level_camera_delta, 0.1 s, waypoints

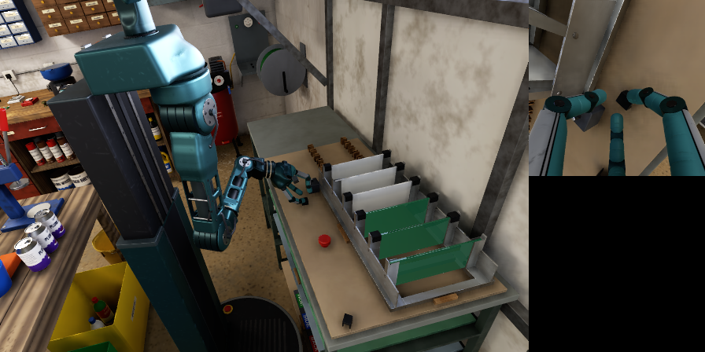R 43 707 884, 57 82 5, -82 57 -7, 32, tips 0 -25 153, 21 12 153, -21 12 152. Base. Camera 766, -8 57 82, 99 14 0

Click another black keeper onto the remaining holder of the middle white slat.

R501507500500500500501t500501500i500500500m500500500 B500500500
